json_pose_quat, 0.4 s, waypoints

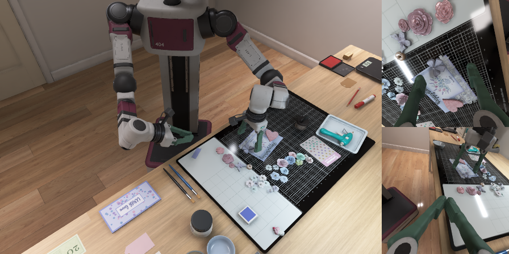R 466 107 69, -40 77 -50, 89 46 0, 0. L 429 334 38, 3 -2 -100, -82 -57 -2, 88. Camera 1120 183 822, -68 -7 -73, -10 99 0
{"right": {"position": [0.466, 0.107, 0.069], "rotation": [0.426, -0.450, -0.741, -0.259], "gripper": 0.000}, "left": {"position": [0.429, 0.334, 0.038], "rotation": [0.000, 0.885, -0.465, 0.020], "gripper": 0.088}}

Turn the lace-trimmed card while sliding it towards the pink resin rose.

{"right": {"position": [0.464, 0.108, 0.070], "rotation": [0.426, -0.449, -0.741, -0.259]}, "left": {"position": [0.459, 0.345, 0.050], "rotation": [0.004, 0.934, -0.356, 0.018], "gripper": 0.092}}
